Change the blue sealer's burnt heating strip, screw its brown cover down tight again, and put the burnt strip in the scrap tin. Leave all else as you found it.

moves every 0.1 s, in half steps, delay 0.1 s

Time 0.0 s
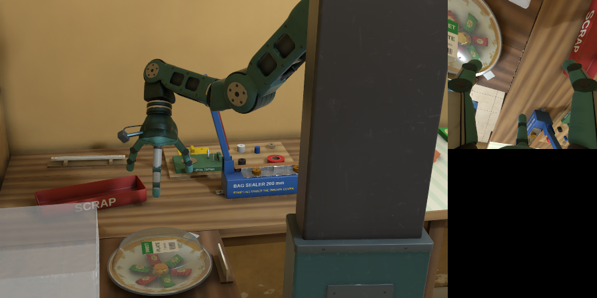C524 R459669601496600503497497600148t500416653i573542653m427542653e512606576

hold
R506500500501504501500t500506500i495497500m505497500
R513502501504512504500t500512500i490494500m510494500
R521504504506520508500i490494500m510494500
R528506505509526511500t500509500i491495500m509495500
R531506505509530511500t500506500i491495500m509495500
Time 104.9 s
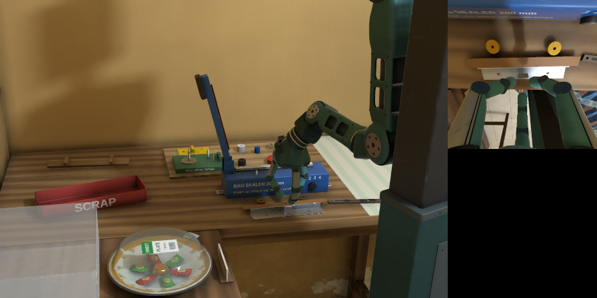C524 R542696627499600500595501469025t500479652i518511653m482510653e586630562

R499532504t500508497i489494495m511494494
R500526500t500501500i498499500m501500500
R500516497t500504498i494496497m507496497
Rt500510495i487493492m514492492
R500500500t500518490i479488485m522487484
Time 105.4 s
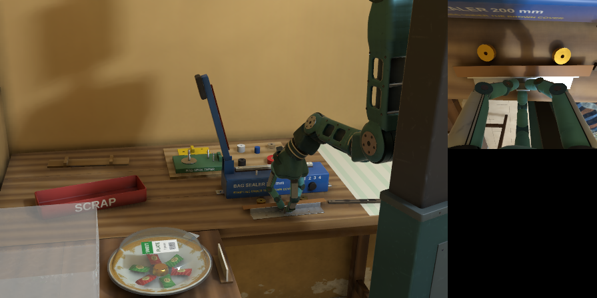C524 R542704629499600500595501469013t500484651i512507651m488507651e585630565

Rt500513493i483490489m518490488
Rt500509496i487492492
R500498500t500516490i478487482m527484478
R500494500t500518488i475486478m530483474
R500478500
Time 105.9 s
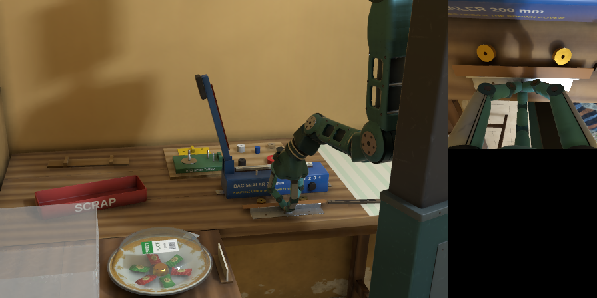C524 R542704629499600500595501469001t500492648i506504647m490506650e585630565

R500462503t500517488m531482473
R499448518
R496440538
R492436562500502500500
R490438579
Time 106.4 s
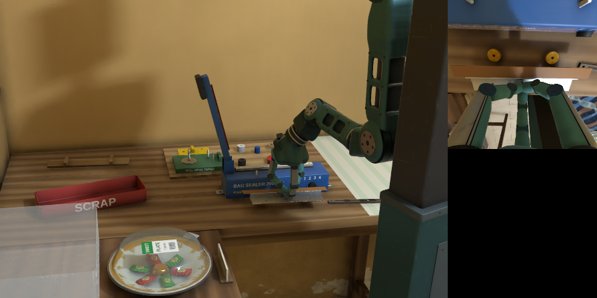C524 R541694632499600500595501469000t500493647i506503647m490506650e584630566

R486446589499504499500
R484454591
R484466571501502499500
R485476550
R491486527
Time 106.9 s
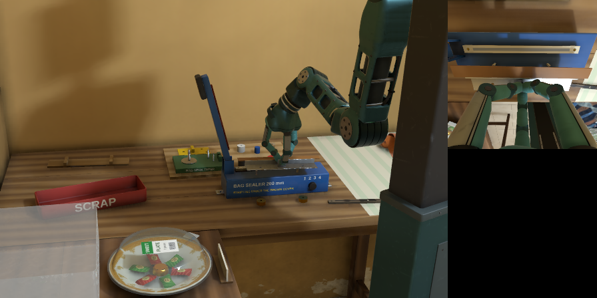C524 R538680654500600500594500467000t500493647i506503647m490506650e576630586

R495492514
R499498507
R499498504
hold
hold
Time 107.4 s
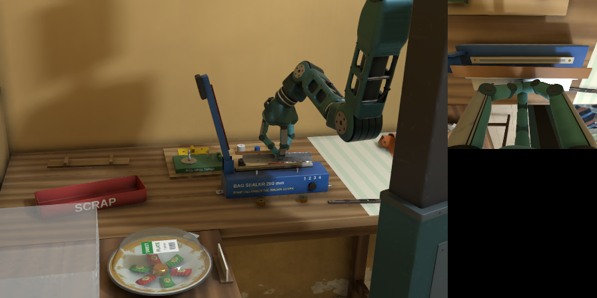C524 R536679659500600500594500467000t500493647i506503647m490506650e575629591

hold
R500516506503498500500
R499532513
R499536510503498500500
R499532504
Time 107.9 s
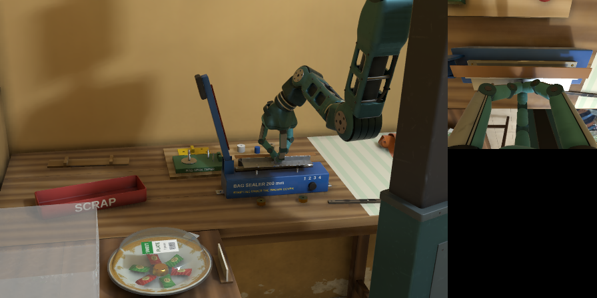C524 R536682660500600501595500468000t500493647i506503647m490506650e575629591

R500530500
R501528499
R501516499
hold
R500500500
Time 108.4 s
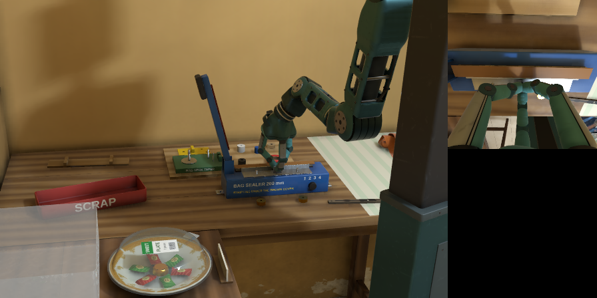C524 R536689660500600502595501468000t500493647i506503647m490506650e575629591

hold
R500500500m530482474
Rt500510494i483490487m523487483
Rt500497501i499499499m506497496
Rt500487505i511506505m493504502
Rt500485506i514508506m491505503
Rt500485505i515509505m490506503
Rt500494502i508504502m494503502
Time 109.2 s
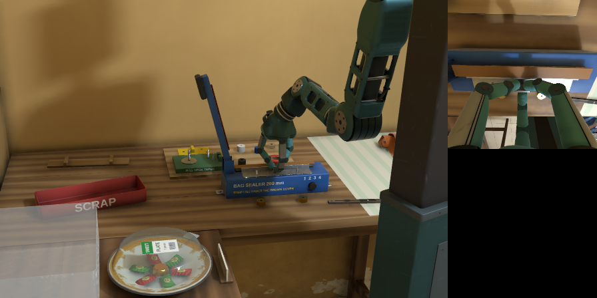C524 R536689661500600502595501468015t500483651i513507651m486508651e575629591

Ri503502501m498501501
R499496504m501500500
R499482504
R501464501
R513462490t500501500i499500500
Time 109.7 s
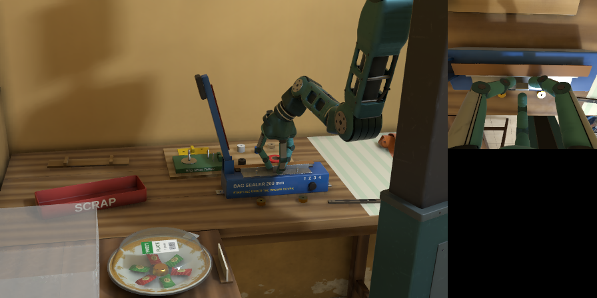C524 R536688660500600502595501468028t500477653i519511653m481511653e575629591

R525474477
R538500464497502500500
R546524455
R553544451497502500500
R553554454
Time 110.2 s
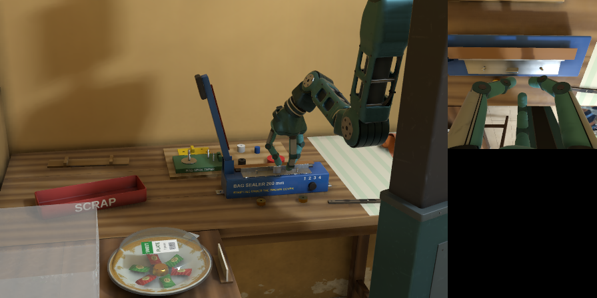C524 R544685653500600501595501468027t500478653i519511653m481511653e578630583

R543548464
R531534474500502500500
R518520484
R510510490
R504504496
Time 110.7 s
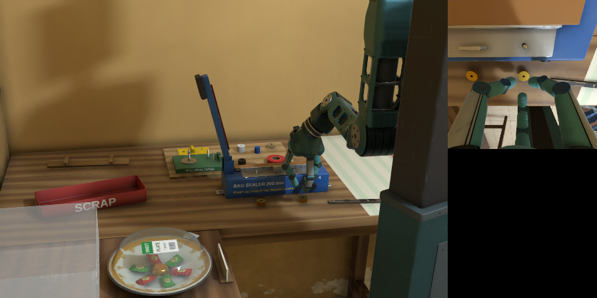C524 R554695645499600501594501466026t500478653i519511653m481511653e581631573

R501502499
hold
hold
R499516507t500498500i502501500m498501500
R499530513499500499500t500496500i503502500m497502500
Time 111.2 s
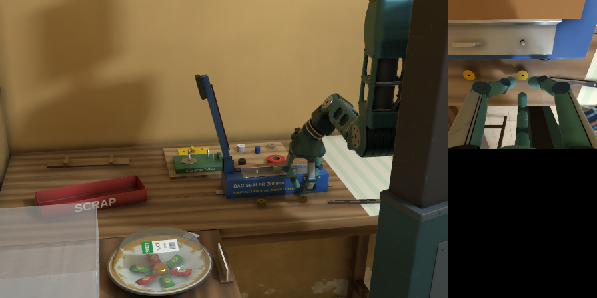C524 R554696644500600501594501466027t500478653i519511653m481511653e581631573

R499536510
R500536506
R500532500
R500524500
R500512500
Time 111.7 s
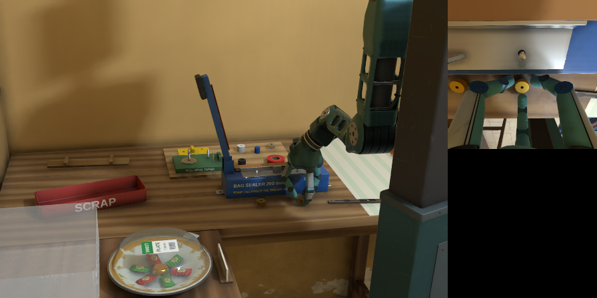C524 R554706646500600500594500466034t500474653i522512653m478513653e580631577

R500504500
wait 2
Rt500506500i495497500m505497500
hold
Rt500506500
Rt500506500i495497500m505497500
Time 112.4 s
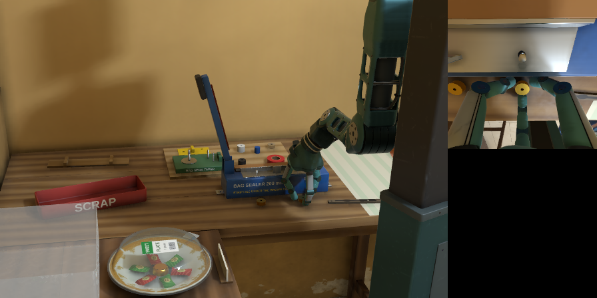C524 R554706646500600500594500466027t500478653i519511653m481511653e580631577

Rt500501500i495497500m503498500
Rt500503498i496498498m504498498
Rt500508496i490494494m510494494
Rt500514494i485491491m516491491
R500492500t500514493i483490490m517490490
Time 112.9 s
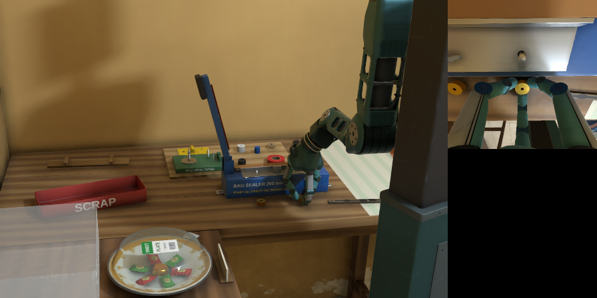C524 R554706646500600500594500466021t500481653i516509653m483510653e580631577

R500472500i484491491
R499450507t500513494
R496432518
R493424535
R489428554
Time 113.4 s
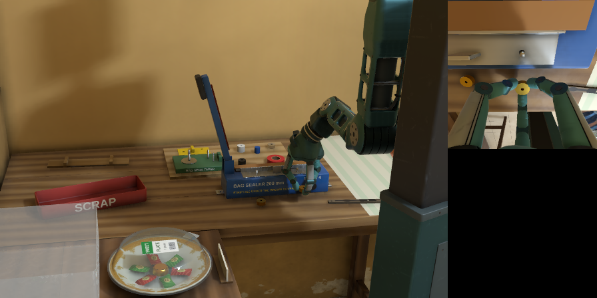C524 R554697647500600500594500466020t500482652i516509652m484509652e580631577

R488446561
R489468554
R493486538499498501500
R496496521
R499498510
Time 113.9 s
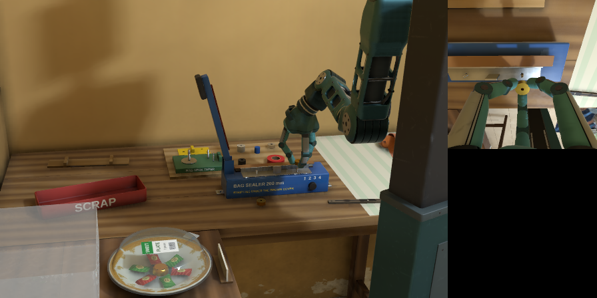C524 R551685661500600500594500467020t500482652i516509652m484509652e578629590

hold
hold
R499500501
hold
hold
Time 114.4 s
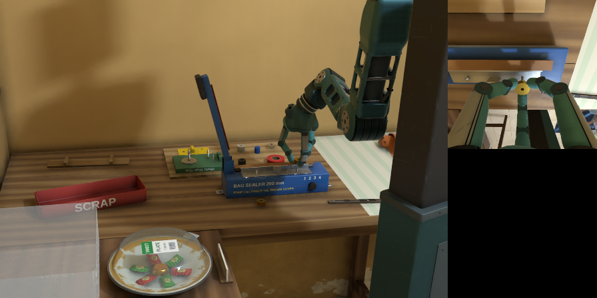C524 R551685662500600500594500467020t500482652i516509652m484509652e578629591

hold
R500512500501500499500
R501526501
R501530501
R500524500
R500516500
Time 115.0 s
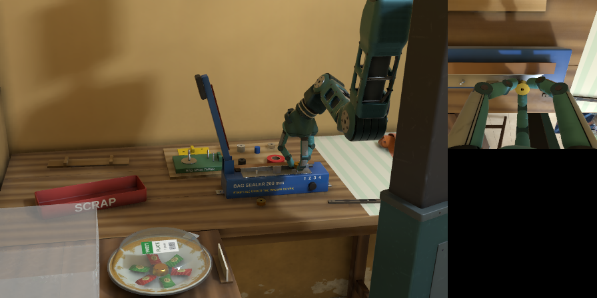C524 R551688662500600500594500467019t500482652i515509652m484509652e578629591

hold
hold
hold
Rt500507497i492495496m508495496
Rt500501500i499500500m500500501
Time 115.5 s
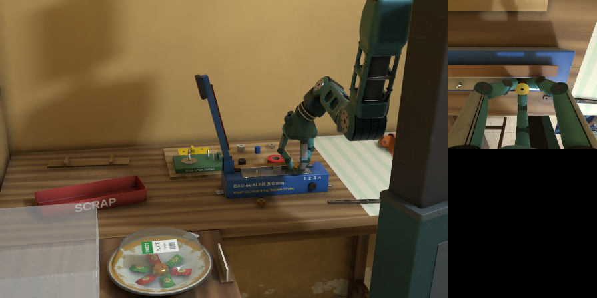C524 R551690663500600500594500467020t500482652i515509652m484509652e578629591

Rt500499500i501500500m499500500
Rt500498500i501501500m499501500
Rt500498499i502501499m498501499
Rt500498500i502501500m498501500
Rt500498500i502501500m498501500
R500500500
R500488500
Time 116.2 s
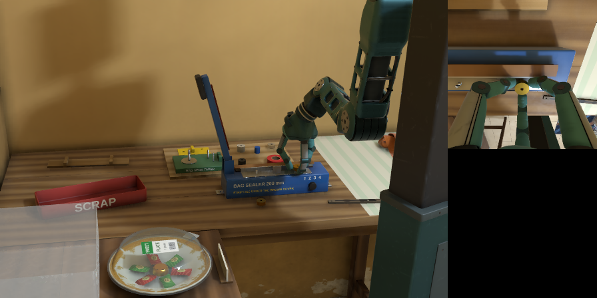C524 R551691662500600500594500467026t500478653i518511652m481511652e578629591

R499468499
R489460489i501501500
R470466471500502500500t500499500m499500500
R450488451
R431514439
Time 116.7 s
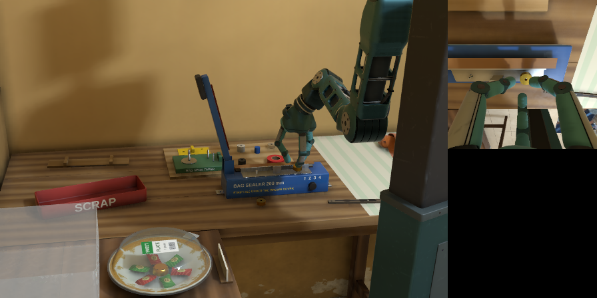C524 R548684659500600500594500466029t500477653i520511652m480511652e578629589

R425536433
R427548432
R438546443
R454536458i501500500
R470524474
